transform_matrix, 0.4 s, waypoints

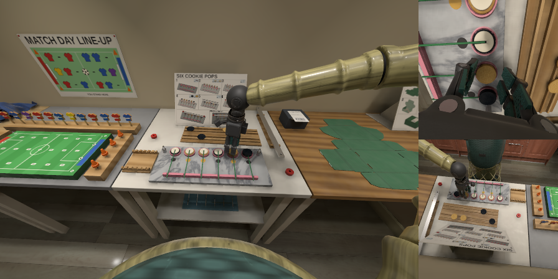R 598 -81 63, 0 0 -100, 94 -33 0, 52. Camera 134 2 503, 76 3 -65, 4 -100 0
matrix: 0.334 0.942 0.002 0.598 0.942 -0.334 0.000 -0.081 0.000 0.002 -1.000 0.063; gripper: 0.052

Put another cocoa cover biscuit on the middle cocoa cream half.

matrix: 0.343 0.939 0.005 0.694 0.939 -0.343 -0.004 0.047 -0.002 0.006 -1.000 0.068
